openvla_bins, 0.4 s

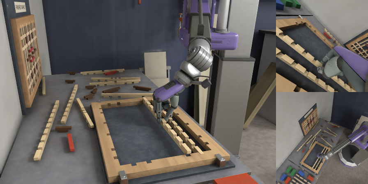R 88 90 809, -5 92 38, -97 5 -26, 0, tips 16 41 122, 16 64 122, 7 33 75, -8 29 68, -17 31 60. Base. Camera 1202, 0 -94 -34

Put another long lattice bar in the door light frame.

129 130 129 129 127 132 0 131 146 117 131 107 119 128 128 129 128 129 129 127 128 129 128 128 128
